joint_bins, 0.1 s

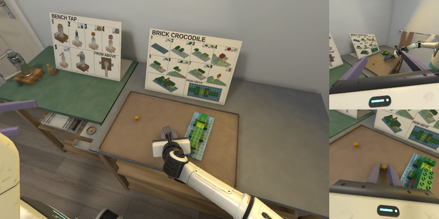R joints 77 36 -97 114 -151 52 67, 546 -18 26, 65 40 -64, 53 -85 0, 29. L joints -37 33 75 129 -43 77 -32, 288 335 264, 66 -75 -7, -71 -65 29, 128. Torso joints 261. Base. Camera 206 -178 692, 54 27 -80, 44 -90 -1

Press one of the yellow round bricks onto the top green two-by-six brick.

128 128 128 128 128 128 128 1 128 128 128 128 128 128 128 255 128 128 128 128
